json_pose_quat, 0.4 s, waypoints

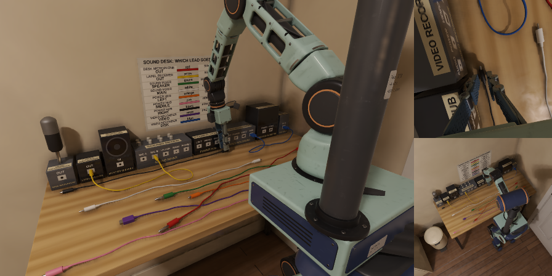R 553 -59 38, -1 -17 -99, -100 -1 1, 20. Base. Camera -237 444 437, 82 -43 -36, -47 -88 -2
{"arm": {"position": [0.553, -0.059, 0.038], "rotation": [0.062, 0.707, -0.702, 0.058], "gripper": 0.020}, "base": [0.000, 0.000, 0.000]}

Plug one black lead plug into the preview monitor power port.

{"arm": {"position": [0.553, -0.059, 0.019], "rotation": [0.060, 0.708, -0.701, 0.060]}}
